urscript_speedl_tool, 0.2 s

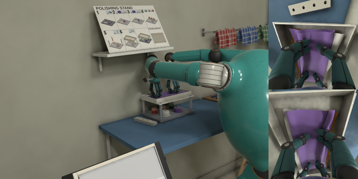R 233 413 1729, 3 100 -6, 53 -7 -84, 16, tips 0 -17 145, 12 16 147, -12 16 147. L 111 413 1659, 4 100 -6, -51 7 86, 16, tips 0 17 145, 12 -16 146, -12 -16 146. Base. Camera 558, -2 21 98, 100 7 0

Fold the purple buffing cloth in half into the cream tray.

speedl(in_tool([-0.001, 0.007, 0.006, 0.03, 0.03, 0.00]), a=5) # right
rq_move(219) # right
set_thumb([0.000, -0.005, 0.000]) # right
set_index([0.000, 0.007, 0.002]) # right
set_middle([0.000, 0.007, 0.002]) # right
speedl(in_tool([0.001, -0.008, -0.001, 0.00, 0.00, 0.00]), a=5) # left
rq_move(217) # left
set_thumb([0.000, 0.005, 0.000]) # left
set_index([0.000, 0.000, 0.000]) # left
set_middle([0.000, -0.010, 0.004]) # left
set_base([0.000, 0.000, 0.00])
